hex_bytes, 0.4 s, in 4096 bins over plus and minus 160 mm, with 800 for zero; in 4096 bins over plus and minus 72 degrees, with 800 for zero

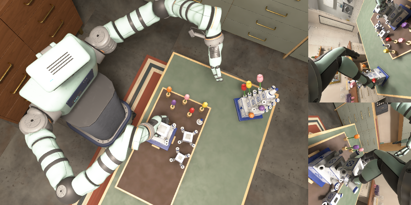R 32 918 165, 42 89 -20, 42 0 91, 45, tips 13 9 105, 18 67 106, 3 67 106. L 246 788 379, 44 90 -1, 2 0 100, 81, tips 13 10 103, 18 -89 104, 3 -90 105. Base. Camera 1102, 0 96 29, 100 0 0

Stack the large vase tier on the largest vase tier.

8288088498008008009F38008008008008008008008008007FF7FA801800800800000800800800800800800800800800800800800
